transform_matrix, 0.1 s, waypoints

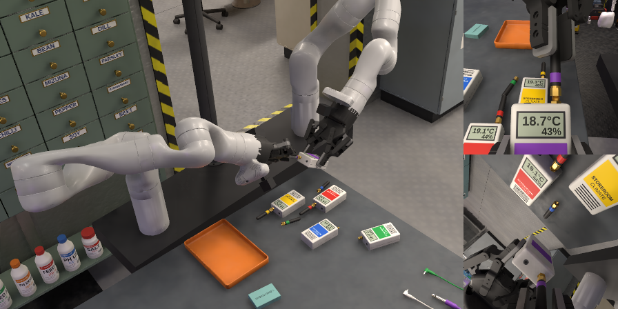R 395 -94 145, 1 82 -57, -71 -40 -58, 19. L 407 1 98, 0 -81 -59, -100 0 0, 44. Camera 1182 -837 971, -65 47 -60, 65 76 -10
right matrix: 0.708 -0.706 0.006 0.395 -0.407 -0.402 0.820 -0.094 -0.576 -0.583 -0.572 0.145; gripper: 0.019
left matrix: -0.003 -1.000 -0.001 0.407 -0.587 0.002 -0.809 0.001 0.809 -0.002 -0.587 0.098; gripper: 0.044

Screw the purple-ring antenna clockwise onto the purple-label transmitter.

right matrix: 0.952 -0.306 0.005 0.395 -0.179 -0.542 0.821 -0.094 -0.249 -0.782 -0.571 0.145
left matrix: -0.002 -1.000 -0.001 0.407 -0.587 0.002 -0.810 0.002 0.810 -0.001 -0.587 0.099; gripper: 0.034
